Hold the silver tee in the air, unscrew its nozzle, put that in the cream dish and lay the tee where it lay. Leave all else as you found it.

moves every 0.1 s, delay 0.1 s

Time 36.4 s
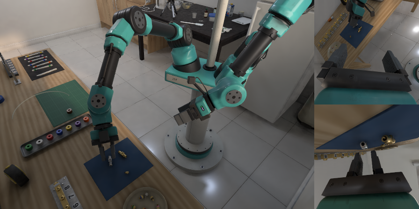C542 R451650348521561424597500526034 L516624373415553496524546585094

R493456523499501501540
R492457527499501501540
R492460526499501500540
R493468522499501500533
R496478515
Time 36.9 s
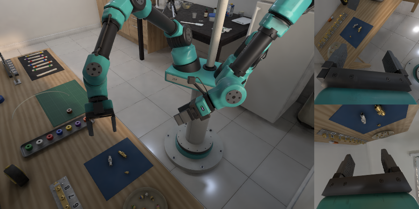C542 R447628362518560422597502524079 L516624373415553496524546585094

R498487509
R499495504
R499498501
hold
hold
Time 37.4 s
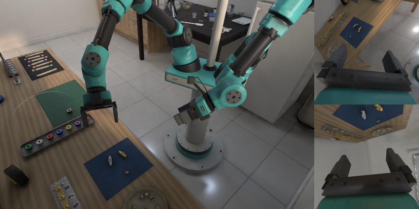C542 R447625364518560422597502524094 L516624373415553496524546585094

hold
hold
hold
hold
hold
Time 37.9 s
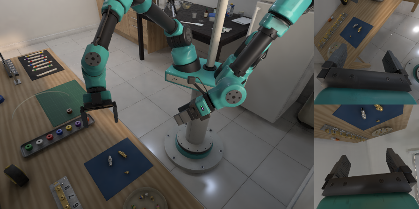C542 R447625364518560422597502524094 L516624373415553496524546585094

done
